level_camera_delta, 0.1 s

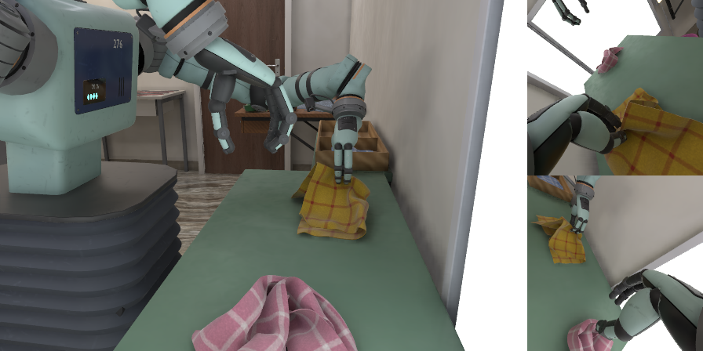R -17 94 438, 0 100 0, 96 0 27, 35, tips 13 16 104, 18 63 105, 3 63 105. L 143 223 719, 0 100 1, 13 -1 99, 0, tips 13 -36 103, 18 -48 104, 3 -49 104. Base. Camera 297, 0 29 96, 100 1 0

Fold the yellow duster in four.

R500500500500500500501t500500500i500499500m500500500 L500476499499498500499t500494498i500505498m500502499 B500500500
